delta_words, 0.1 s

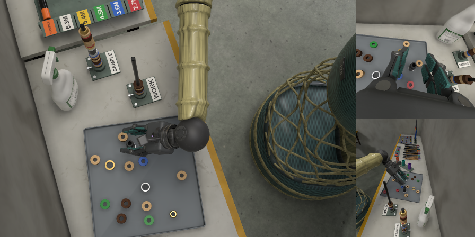R -101 1230 236, -70 71 6, 8 0 100, 44. Camera 1371, 2 97 24, 100 -2 0

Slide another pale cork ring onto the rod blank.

R left 41 down 19 near 32 tipaway 0
